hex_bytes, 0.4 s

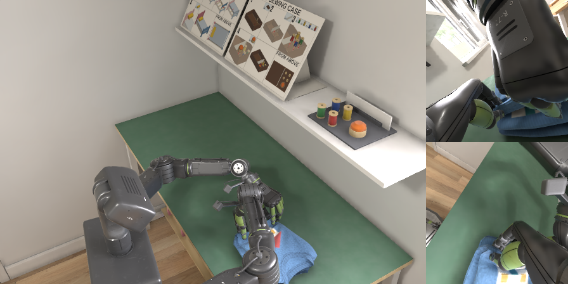R 38 1167 1045, 8 95 -31, -22 32 92, 3, tips 14 34 125, 21 51 126, 4 53 125, -13 50 122, -28 49 110. L 149 1168 1107, 24 95 -22, -68 33 65, 1, tips 15 -35 124, 22 -52 126, 1 -50 127, -12 -47 122, -28 -49 109. Base. Camera 1239, -3 59 81, 100 6 0

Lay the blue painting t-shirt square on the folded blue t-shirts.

8378AF8238AD80280FFFF8008008008008008008008008008008008008008008007D48AD81C8C18007F2FFF800800800800800800800800800800800800800800800800800800
